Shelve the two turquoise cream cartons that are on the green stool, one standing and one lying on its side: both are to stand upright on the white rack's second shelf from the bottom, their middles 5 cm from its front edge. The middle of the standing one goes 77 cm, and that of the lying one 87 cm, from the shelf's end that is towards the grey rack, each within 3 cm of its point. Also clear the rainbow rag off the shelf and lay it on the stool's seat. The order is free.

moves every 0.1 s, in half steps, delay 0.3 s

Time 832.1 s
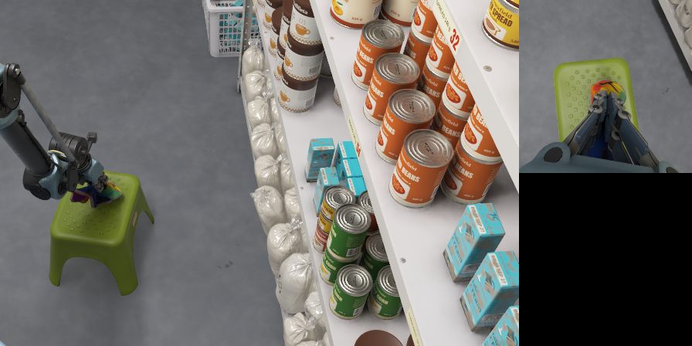C550 R413908563516593532589500455004

R498528501
R500514500
R500504500
hold
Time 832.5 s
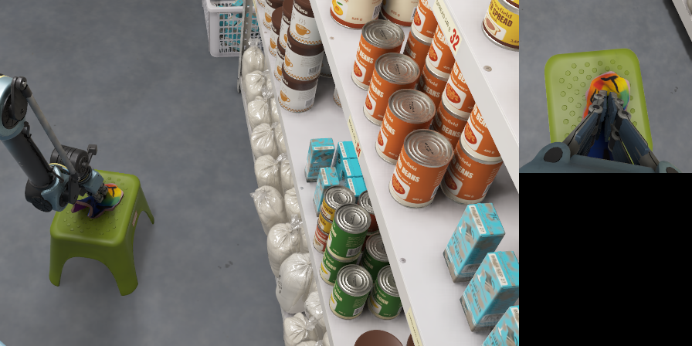C550 R412919563516593532589500455004

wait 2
R498498501500500500540
R498496501500500500540
R500496500500500500540
R500494500500500500540
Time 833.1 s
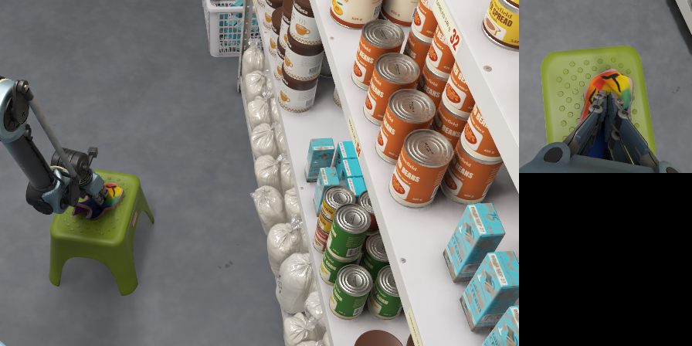C550 R413921563516593532589500455004

R500482500500500500528
R497466499
R496448495
R496432493
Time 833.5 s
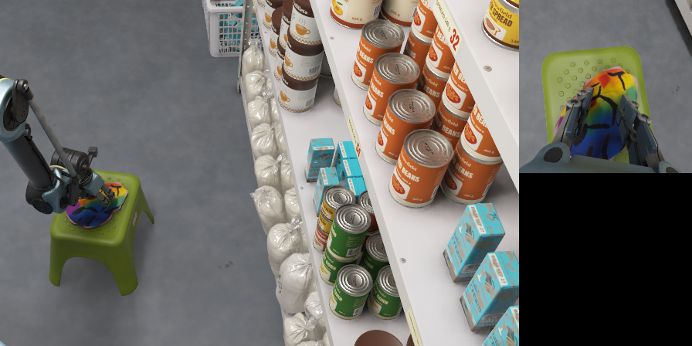C550 R412920563516593532589500454058

R496416493
R496406493
R496408493
R496418493
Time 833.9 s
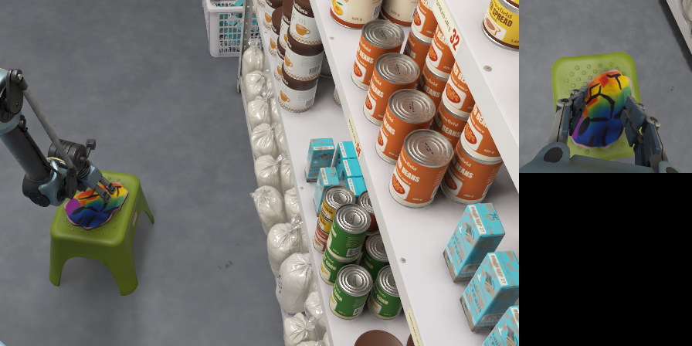C550 R412910562516594532589500454070

R497432497
R497448497
R497472499
hold
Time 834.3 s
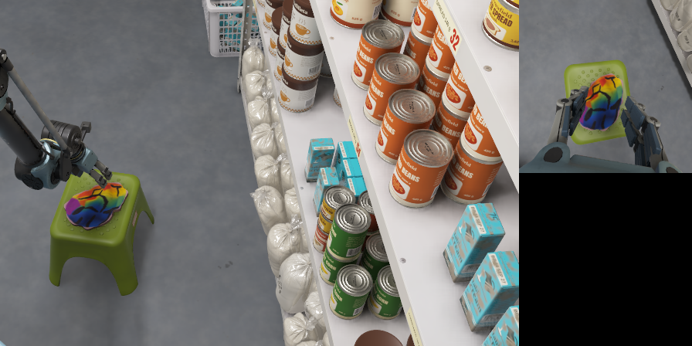C550 R411890561516594531589500454070

hold
hold
hold
hold
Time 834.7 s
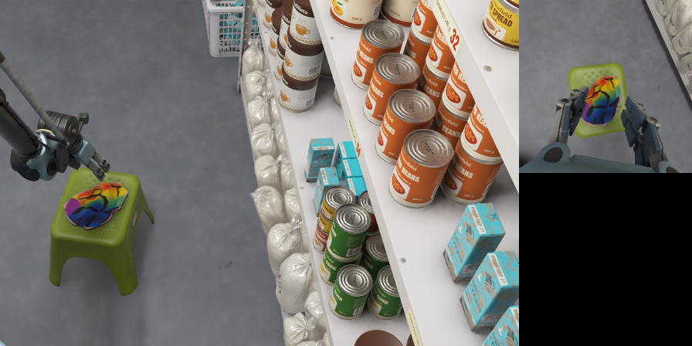C550 R411883560516594532589500454070

R500500500
hold
hold
hold
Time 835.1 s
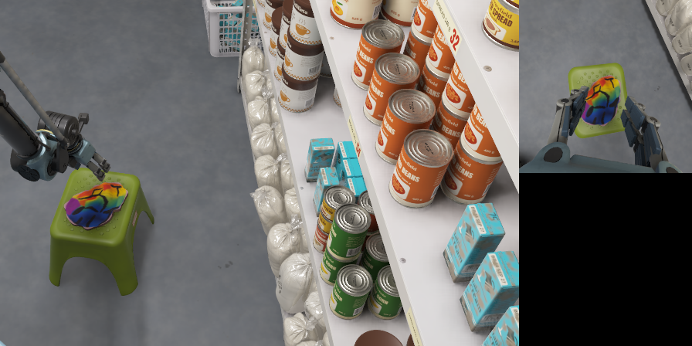C550 R411884560516593532589500454070

hold
hold
hold
hold
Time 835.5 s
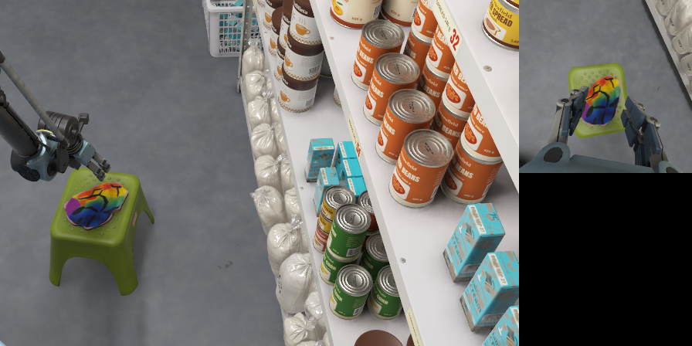C550 R411884560516593532589500454070

done
